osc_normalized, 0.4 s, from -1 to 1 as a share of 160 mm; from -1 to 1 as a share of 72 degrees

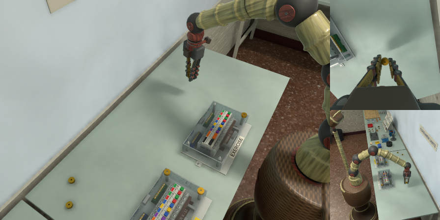R 615 -302 122, 2 -1 -100, 84 -54 2, 22. Base. Camera 394 687 975, 23 -63 -74, -94 -34 0

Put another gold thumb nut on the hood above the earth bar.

[-0.495, 0.305, -0.001, -0.006, 0.003, 0.623, 0.79, 0.000, 0.000, 0.000]
